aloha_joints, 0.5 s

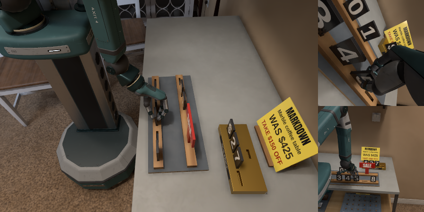R joints -66 52 127 -41 -33, 253 422 61, 37 1 -93, -3 100 0, 6, tips 15 34 124, 21 55 126, 4 55 126. Torso joints 688. Base. Camera 708 454 663, -64 -3 -77, 0 100 -4
[-1.154, 0.899, 2.217, -0.707, -0.579, 0.06, 0.015, 0.034, 0.124, 0.021, 0.055, 0.126, 0.004, 0.055, 0.126, 0.688, 0.000, 0.000, 0.000]

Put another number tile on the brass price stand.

[-1.154, 0.823, 2.252, -0.665, -0.578, 0.00, 0.016, 0.045, 0.121, 0.020, 0.049, 0.123, 0.004, 0.051, 0.124, 0.688, 0.000, 0.000, 0.000]
